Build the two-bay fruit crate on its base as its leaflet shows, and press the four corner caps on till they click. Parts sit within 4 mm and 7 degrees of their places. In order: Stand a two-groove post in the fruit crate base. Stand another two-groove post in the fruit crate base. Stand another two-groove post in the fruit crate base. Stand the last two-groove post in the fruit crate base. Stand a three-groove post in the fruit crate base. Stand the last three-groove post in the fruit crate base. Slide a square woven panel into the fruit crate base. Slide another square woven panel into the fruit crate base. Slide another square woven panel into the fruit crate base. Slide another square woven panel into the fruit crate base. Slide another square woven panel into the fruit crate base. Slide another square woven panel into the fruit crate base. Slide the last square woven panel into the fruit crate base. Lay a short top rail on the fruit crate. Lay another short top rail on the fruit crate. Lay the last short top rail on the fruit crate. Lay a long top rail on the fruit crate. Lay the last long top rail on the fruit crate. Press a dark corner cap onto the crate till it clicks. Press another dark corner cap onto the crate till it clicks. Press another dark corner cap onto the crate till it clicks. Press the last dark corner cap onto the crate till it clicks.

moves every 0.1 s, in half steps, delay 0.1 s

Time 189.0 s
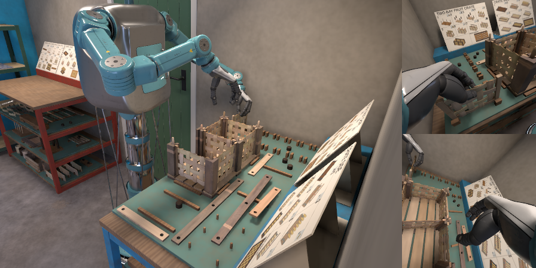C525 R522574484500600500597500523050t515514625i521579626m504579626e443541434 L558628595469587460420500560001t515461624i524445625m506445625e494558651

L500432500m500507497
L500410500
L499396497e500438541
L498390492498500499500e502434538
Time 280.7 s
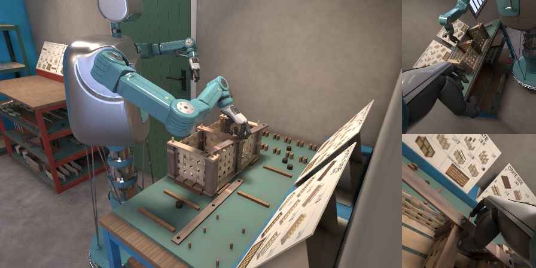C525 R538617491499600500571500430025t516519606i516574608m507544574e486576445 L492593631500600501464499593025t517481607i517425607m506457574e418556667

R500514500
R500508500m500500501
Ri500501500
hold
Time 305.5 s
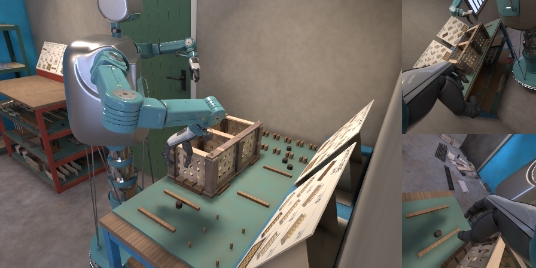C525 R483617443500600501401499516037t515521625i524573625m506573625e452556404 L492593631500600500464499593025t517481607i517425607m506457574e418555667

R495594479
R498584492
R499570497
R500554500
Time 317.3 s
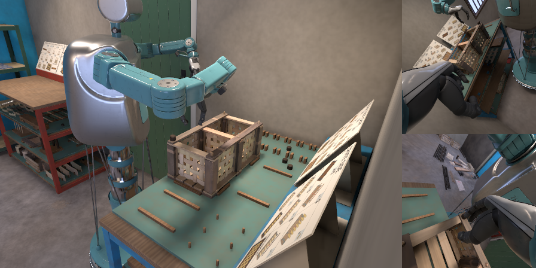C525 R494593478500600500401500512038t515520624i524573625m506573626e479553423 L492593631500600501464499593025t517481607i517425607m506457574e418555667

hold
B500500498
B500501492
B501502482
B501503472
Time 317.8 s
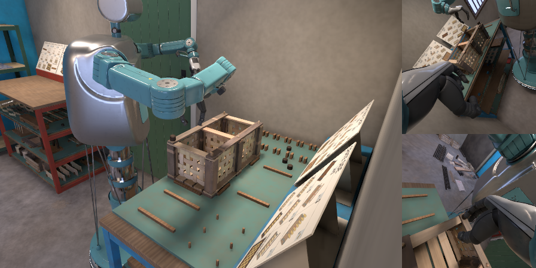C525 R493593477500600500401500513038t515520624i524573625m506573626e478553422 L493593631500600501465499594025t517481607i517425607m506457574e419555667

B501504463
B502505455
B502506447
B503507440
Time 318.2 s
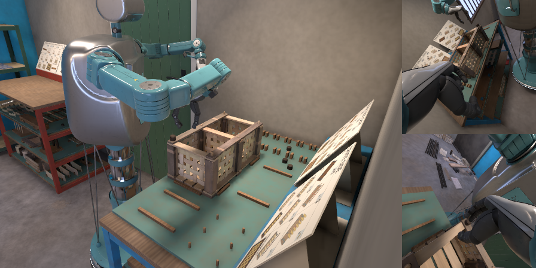C525 R487593470500600500403500524038t515520624i524573625m506573626e466553417 L503593622500600501475499597025t517481607i517425607m506457574e434556666

B503508434
B503508430
B503508425
B503508422
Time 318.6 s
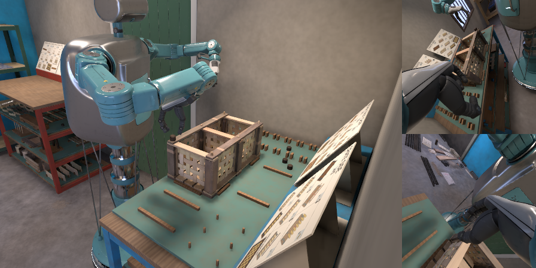C525 R475593458500600500409500542038t515520624i524573625m506573626e443553410 L520593604500600501494499600025t517481607i517425607m506457574e460556661

B503509420
B504509419
B504509419
B504509420
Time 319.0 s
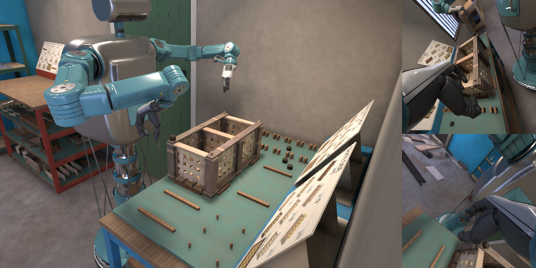C525 R456593447500600500422500563038t515520624i524573625m506573626e414553408 L535593578500600501519499598025t517481607i517425607m506457574e491556647

B503509423
B503508427
B503507432
B503507437
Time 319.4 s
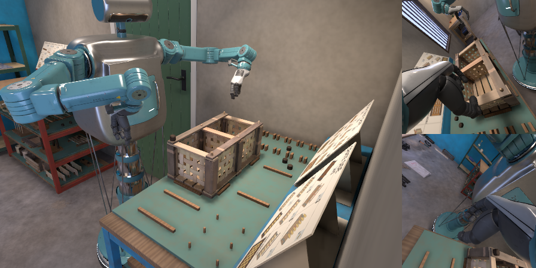C525 R436593440500600500439500579038t515520624i524573625m506573626e386553412 L544593550500600501541499591025t517481607i517425607m506457574e517556627

B502507444
B502506451
B501504459
B501503468
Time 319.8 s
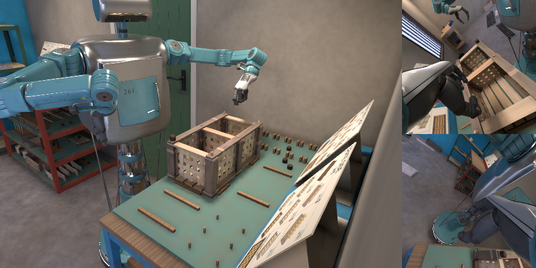C525 R421593439500600500454500589038t515520624i524573625m506573626e367553420 L546593528500600501556499583025t517481607i517425607m506457574e533556609

B501502477
B501502487
hold
hold
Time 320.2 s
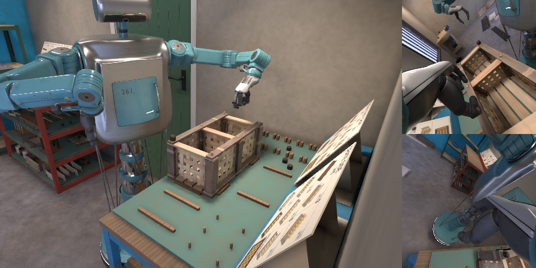C525 R414593439500600500461500592038t515520624i524573625m506573626e359553424 L545593519500600501562499578025t517481607i517425607m506457574e538556601

hold
hold
hold
hold
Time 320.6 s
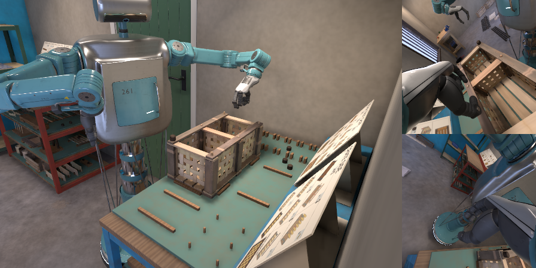C525 R414593439500600500460500592038t515520624i524573625m506573626e359553424 L545593519500600500562499578025t517481607i517425607m506457574e538555601

Li500500501
Lt500503505i500495508m500500507
Lt501511514i502485516m499493527
Lt500522516i502475514m499468545
Lt497525510i506478507m501444541
Lt498519503i502487501m501451522
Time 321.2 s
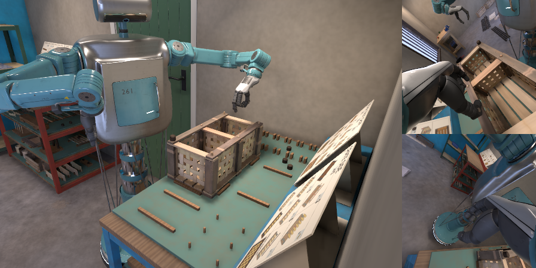C525 R414593439500600500460500592038t515520624i524573625m506573626e359553424 L545593519500600501562499578050t518493621i518407623m505449604e538555601

Li504497501m501468505
Lt500504499i503499500m500486499
hold
Lm500497500
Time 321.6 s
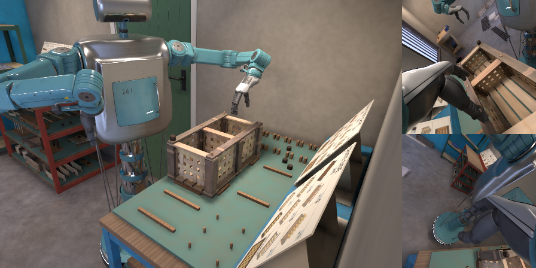C525 R414593439500600500460500592038t515520624i524573625m506573626e359553424 L545593519500600500562499578096t515511623i523395625m506396626e538555601

Lt500497501m500501500
L509494500500498500500t500489501i500506501m500507500
L525488500500494500500t500484501i500511501m500512500
L544494499500486500500t500487500i500512500m500512500
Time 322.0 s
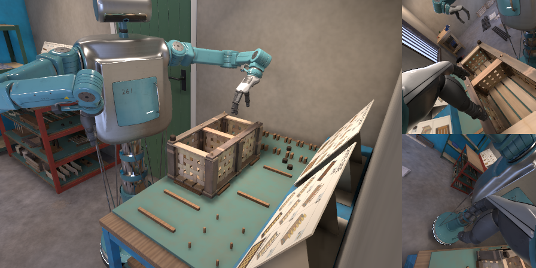C525 R414593439500600500460500592038t515520624i524573625m506573626e359553424 L547593519500600500561499579091t515505624i524399625m506399625e538555601

L560510499500474500500t500489500i500512500m500512500
L565522497500464500500t500487500i500512500m500512500
L564530499500460500500t500486500i500513500m500512500
L560532499500460500500t500489500i500512500m500512500
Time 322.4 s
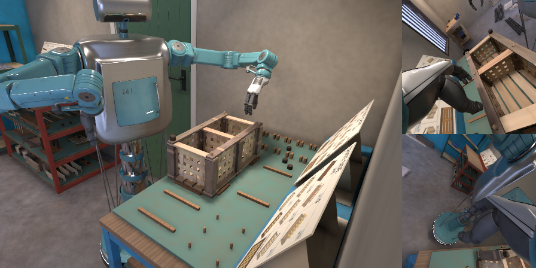C525 R414593439500600500460500592038t515520624i524573625m506573626e359553424 L559595518500600501545500590059t515488624i524415625m506415625e539556599

L559532500500460500500t500497500i500506500m500510500
L558532498499460497500t500498500i500505500m500505500
L560534499499460497500t500502500i500501500m501500500
L560534499500458500500t500494499i500504499m500502499
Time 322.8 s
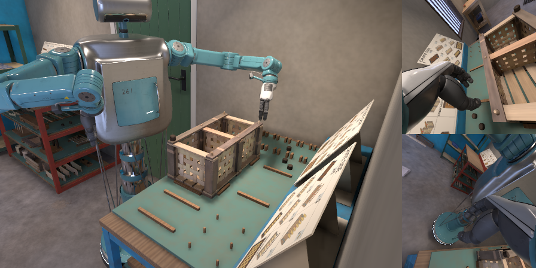C525 R414593439500600500460500592038t515520624i524573625m506573626e359553424 L571602518500600501517499599042t515482624i524424625m506425625e539558600

L559534500500458500500t500499500i500502500m500502500
L557534499501460498500t500494500i500503500m500503500
L556534498499460497500t501487497i499507499m500507498
L556536498498460499500t500501500i500499500m500499500
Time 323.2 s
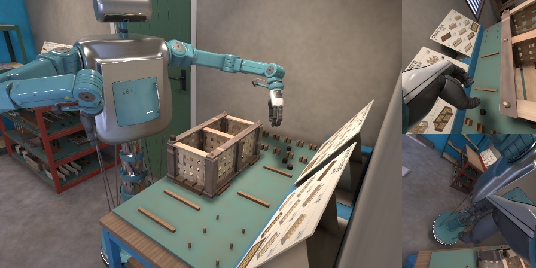C525 R414593439500600500460500592038t515520624i524573625m506573626e359553424 L582608518499600501491499600037t515479624i524427625m506427625e539560598

L553542499500460500500i500498501m500498501
L549548497501460498500i501496501
L545550497499460497500
L539554499499460497500
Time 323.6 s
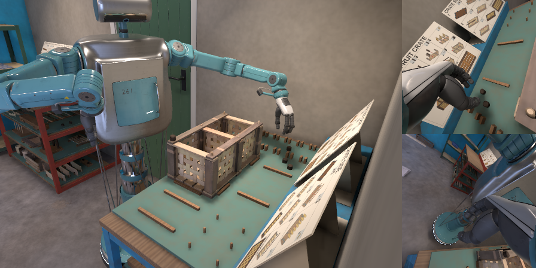C525 R414593439500600500460500592038t515520624i524573625m506573626e359553424 L594618517499600500460499592037t515479624i524427626m506427625e539564594

L532558499500460500500
L527562501500460500500
L521564500501458498500
L514566499501462498500
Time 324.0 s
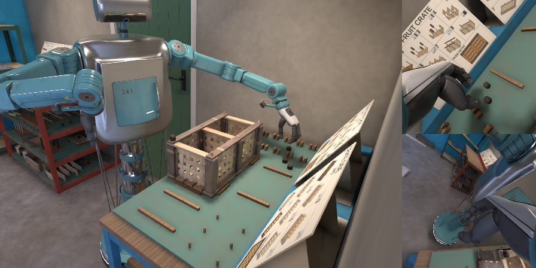C525 R414593439500600500460500592038t515520624i524573625m506573626e359553424 L600630517499600500435500576038t515480624i524426626m506427625e539569590

L510568499500468500500e494524478
L504560500500476500500
L503546499
L500530500501494498500
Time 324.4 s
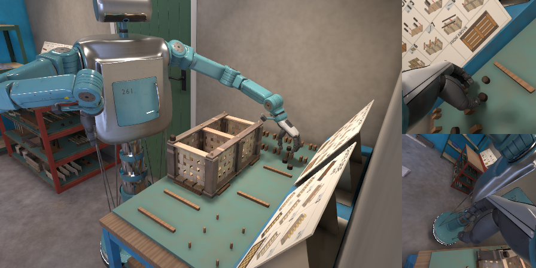C525 R414593439500600500460500592038t515520624i524573625m506573626e359553424 L602643517499600500421499561038t515480624i524426626m506427625e538574585

L500514500
hold
hold
L500502500
L500510500
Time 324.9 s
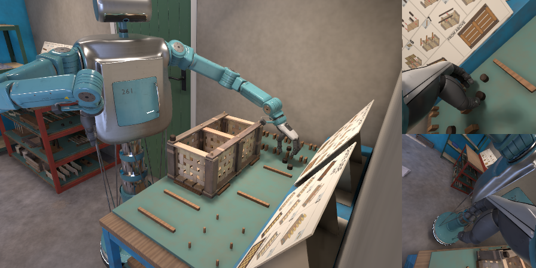C525 R414593439500600500460500592038t515520624i524573625m506573626e359553424 L602646517500600500420500560038t515480624i524426626m506427625e537576584

L502522501500502500500
L502532501
L501534503t500497500i500503500m500503500
L500530500t500494499i499504499m500503499
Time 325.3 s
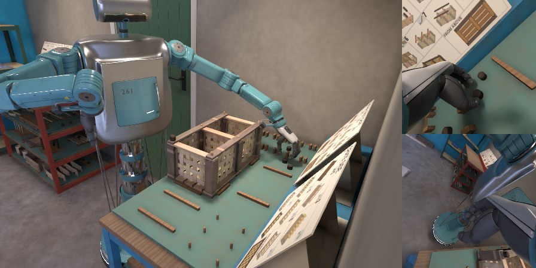C525 R414593439500600500460500592038t515520624i524573625m506573626e359553424 L603650517500600500421500561038t515480624i524427626m506427625e537578582

L500524500t500498500i500503500m500502500
L500516500498500499500t500494499i500503499m500503499
L500512500t501488498i499506499m500506499
Lt500501500i500499500m500499500
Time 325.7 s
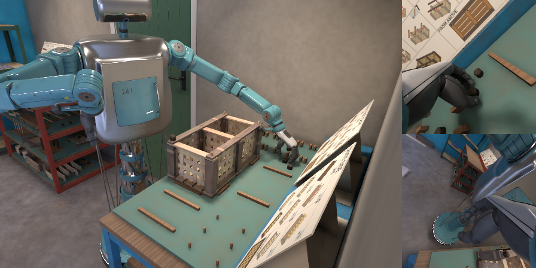C525 R414593439500600500460500592038t515520624i524573625m506573626e359553424 L602655517500600500421500561028t516474624i524431625m506431625e536580580

Lt499505501
Lm500497501
Lt500498501i500504501m500504501
Li500504500
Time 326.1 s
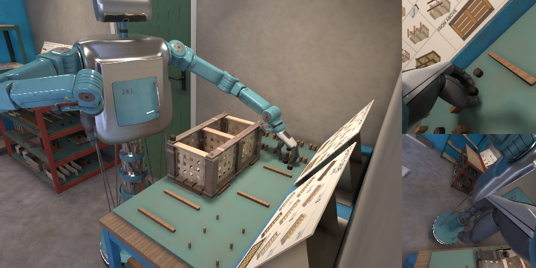C525 R414593439500600500460500592038t515520624i524573625m506573626e359553424 L602655517500600500421500561031t515475624i524430625m506430625e535581579

Lt500495500i500505500m500505500
Lt500495500i500506500m500506500
Lt500496500m500506500
Lt500501500i500506500m500503500
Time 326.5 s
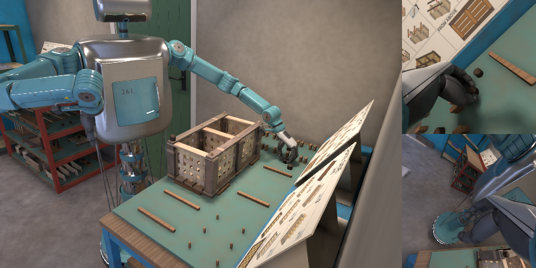C525 R414593439500600500460500592038t515520624i524573625m506573626e359553424 L603655517500600500421500561020t515471624i524436626m506436626e535581579

Lt500493498i499504499m500504498
Lt502478492i498509496m499509495
Lt504466486i497514494m499514493
Lt504465484i498516493m499515492
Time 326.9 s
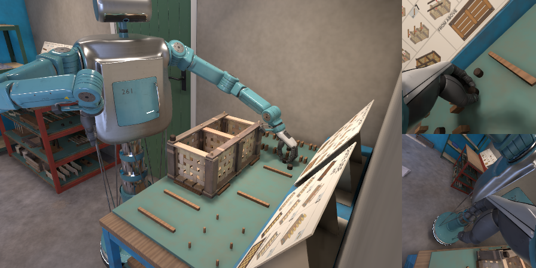C525 R414593439500600500460500592038t515520624i524573625m506573626e359553424 L603655517500600500421500561015t515469624i523439625m506439625e535581579

L500490500m499516492
L500470500
L493446496i496516494
L480426487
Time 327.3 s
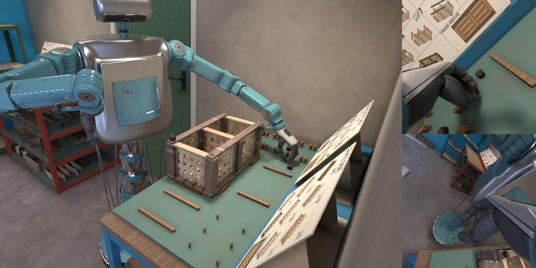C525 R414593439500600500460500592038t515520624i524573625m506573626e359553424 L602651517500600500421500561014t515468624i525439625m505439625e536580581

L462420474
L442424459
L426436448
L419446444
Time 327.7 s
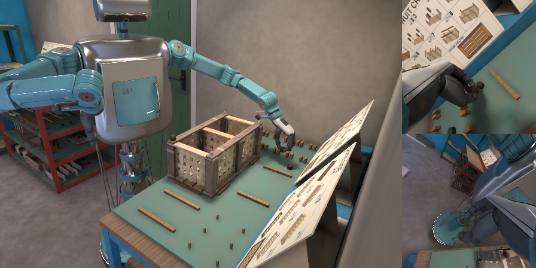C525 R414593439500600500460500592038t515520624i524573625m506573626e359553424 L593636511500600500421501561014t516467624i523438625m505439625e537574587

L415454442e505494491
L413458441
L412458440
L411460438
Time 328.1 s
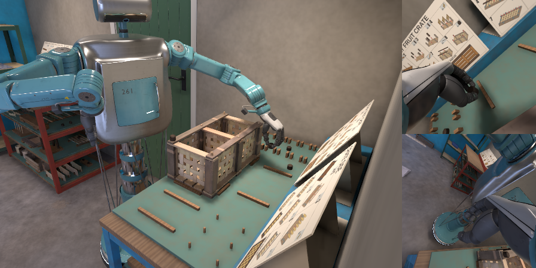C525 R414593439500600500460500592038t515520624i524573625m506573626e359553424 L578627501501600499420501561014t516467624i523438625m505439625e538573586

L413458439
L412460440
L413458441
L414460440t502468485i497518493e497508430
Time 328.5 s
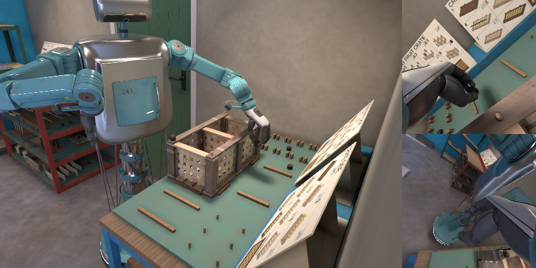C525 R414593439500600500460500592038t515520624i524573625m506573626e359553424 L559619488500600499420501561014t516467624i523438625m505439625e538576577

L413458439
L412458440
L412460440
L414458440
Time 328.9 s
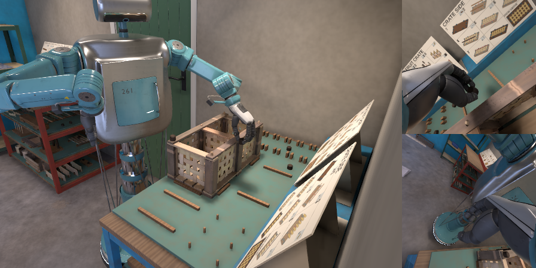C525 R414593439500600500460500592038t515520624i524573625m506573626e359553424 L539609475500600499421501561014t515467624i523438625m505439625e536578562

L414460440502500501500
L417466443e474490410
L423474449
L434484455
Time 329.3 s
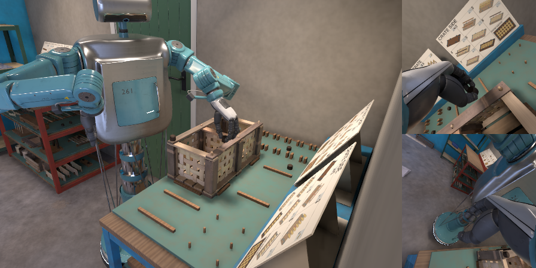C525 R414593439500600500460500592038t515520624i524573625m506573626e359553424 L523602464500600500420500561014t515467624i523438625m505439625e531578543

L448496465
L467512477
L483518489
L493512496
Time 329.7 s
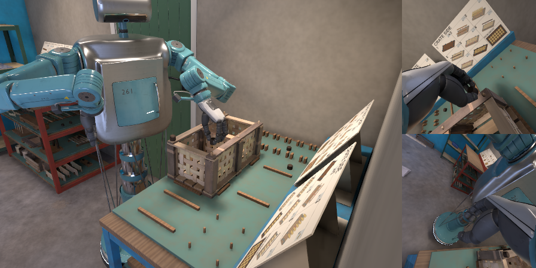C525 R414593439500600500460500592038t515520624i524573625m506573626e359553424 L512601456500600500420500561014t515467624i523438625m505439625e525577532

hold
hold
hold
L503506499499500502500
L502512496498500504500
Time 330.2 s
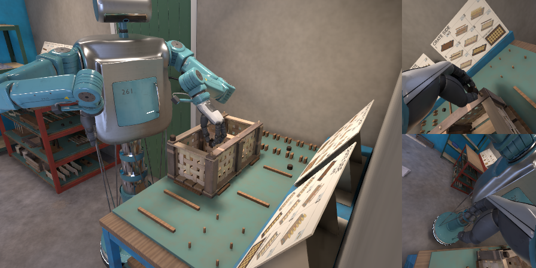C525 R414593439500600500460500592038t515520624i524573625m506573626e359553424 L511602456500600500421500561014t515467624i523438625m505439625e525578532

L502516496497500505500
L502516496
L503518499496500503500
L501518498
